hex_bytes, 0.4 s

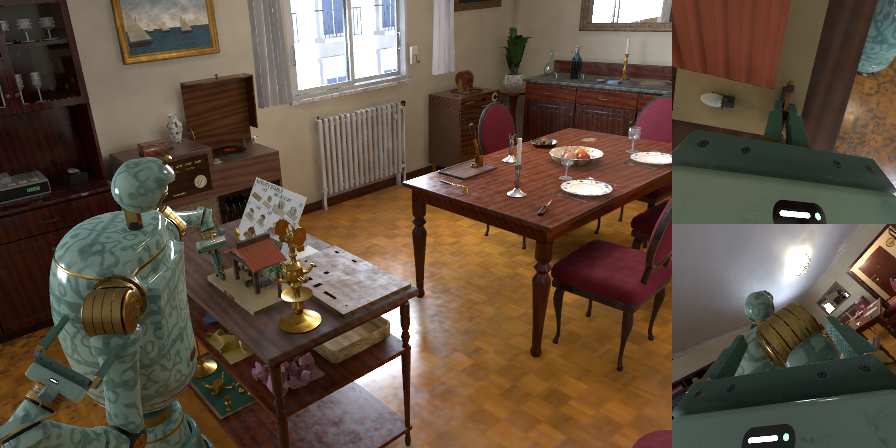R -546 618 985, 44 -51 74, 85 51 -16, 110. L -532 987 2024, 24 92 -32, -79 -1 -61, 7. Base. Camera 1814, -3 38 92, 100 7 0

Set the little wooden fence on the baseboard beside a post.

8008008008008008000007C9805865800800800FFF800800800
